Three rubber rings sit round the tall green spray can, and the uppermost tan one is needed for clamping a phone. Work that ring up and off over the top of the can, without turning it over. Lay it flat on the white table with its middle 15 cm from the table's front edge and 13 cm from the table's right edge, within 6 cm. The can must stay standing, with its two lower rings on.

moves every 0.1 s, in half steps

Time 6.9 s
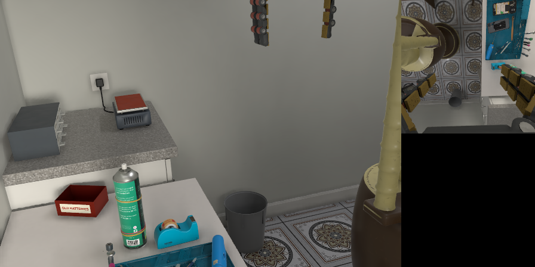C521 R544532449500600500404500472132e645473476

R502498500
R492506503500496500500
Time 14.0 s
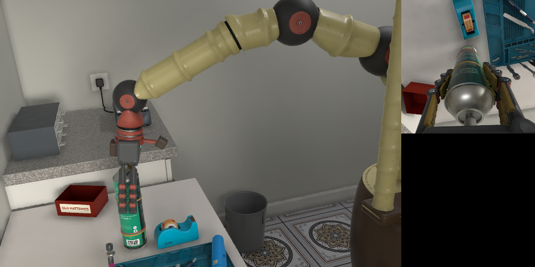C521 R443631470486599498509499400065e552523474

R504484500
R504472500
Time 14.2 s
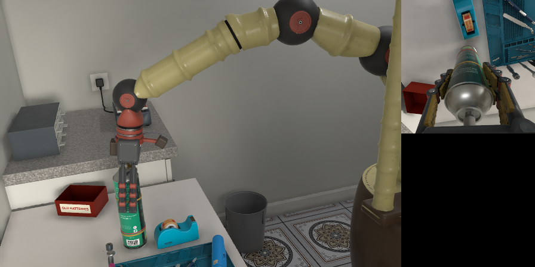C521 R443630470486599498509499400065e552522474

R504466498
R502458498
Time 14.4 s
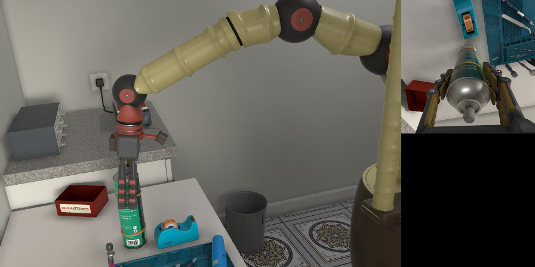C521 R444627470486599498509499400065e553521474

R502454498
R502450500
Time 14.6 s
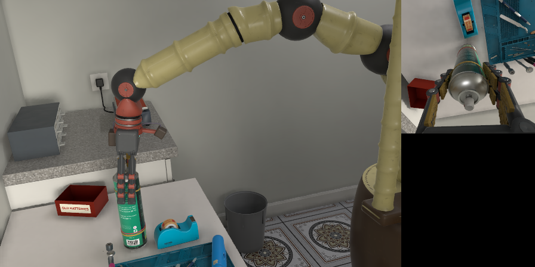C521 R443623470486599498509499400065e554519474

R504450500
R504450500
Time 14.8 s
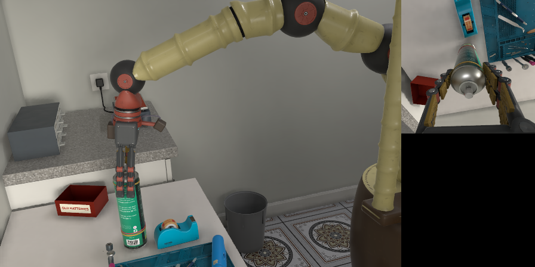C521 R444618470486599498509499400065e555518474

R504450498
R504450498
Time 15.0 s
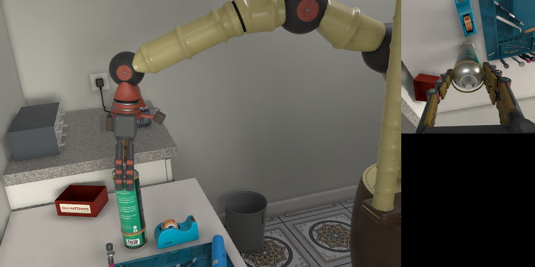C521 R444613470486599498509499400065e556516474

R506448499
R506444499
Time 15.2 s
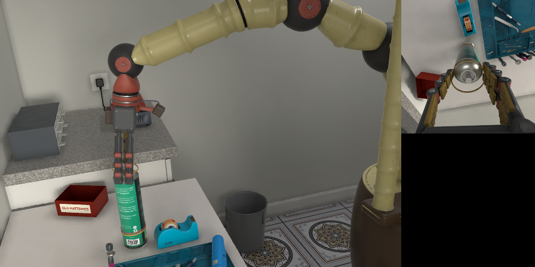C521 R444608470486599498509499400065e557514474

R506444499
R506446499
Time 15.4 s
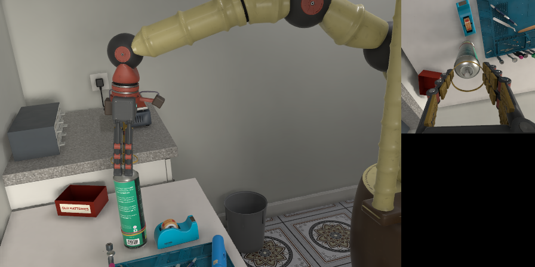C521 R444603470486599498509499400065e558513474

R506452499
R506468499
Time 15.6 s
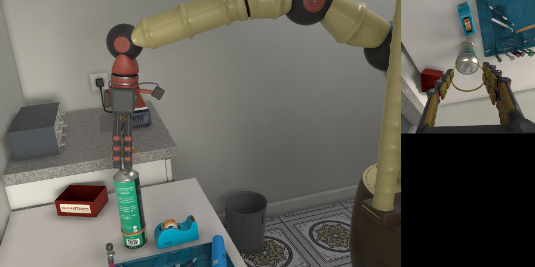C521 R444598470486599498509499400065e559511474

hold
hold
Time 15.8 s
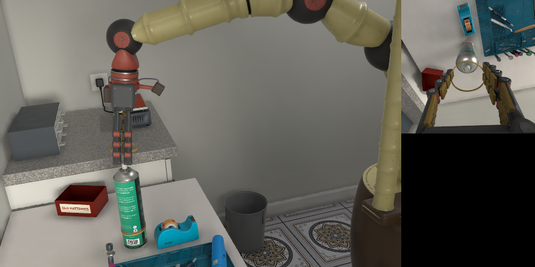C521 R445596470486599498509499400065e559511474

hold
hold
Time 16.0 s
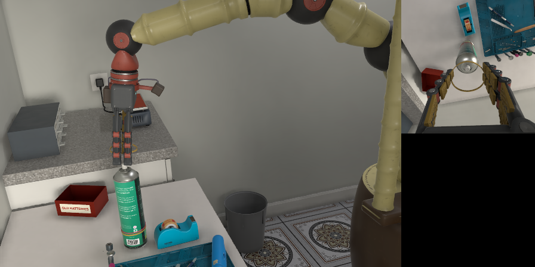C521 R444597470486599498509499400065e559511474

hold
R508494515
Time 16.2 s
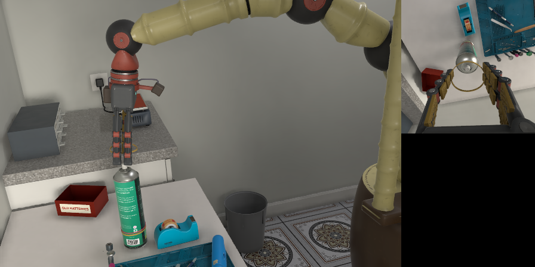C521 R445596470486599498509499400065e559511474

R512494535
R514494557
